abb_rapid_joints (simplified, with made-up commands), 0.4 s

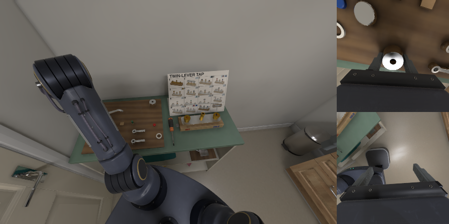R joints 28 -6 23 82 -18 101 -9, 331 -350 1287, 0 0 -100, 0 -100 0, 110. L joints 33 20 -41 123 16 23 -45, 174 488 894, 0 -1 -100, 62 -78 1, 55. Torso joints 577. Base. Head 25 52. Camera 39 33 1584, 56 27 -78, 43 -90 0
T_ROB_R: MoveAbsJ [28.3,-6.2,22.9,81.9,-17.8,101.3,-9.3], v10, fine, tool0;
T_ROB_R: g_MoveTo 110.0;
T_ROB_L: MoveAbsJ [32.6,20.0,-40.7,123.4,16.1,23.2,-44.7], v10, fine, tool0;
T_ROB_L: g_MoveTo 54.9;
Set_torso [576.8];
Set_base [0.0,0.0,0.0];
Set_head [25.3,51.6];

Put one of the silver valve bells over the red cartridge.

T_ROB_R: MoveAbsJ [28.3,-6.1,22.9,81.8,-17.8,101.4,-9.3], v10, fine, tool0;
T_ROB_L: MoveAbsJ [29.4,19.2,-43.2,123.7,15.1,24.0,-43.3], v40, fine, tool0;
T_ROB_L: g_MoveTo 45.1;
